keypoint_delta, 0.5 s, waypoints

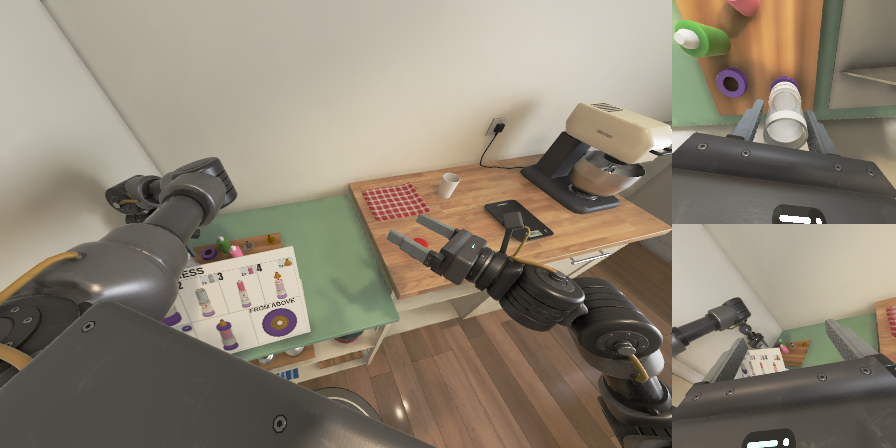R 145 327 287, -71 7 70, 68 34 65, 110. L -506 651 417, 0 100 0, -4 0 -100, 55. Camera 1614, 0 74 67, 100 0 0

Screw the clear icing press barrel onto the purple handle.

R500500500 L500499499566500534434500467
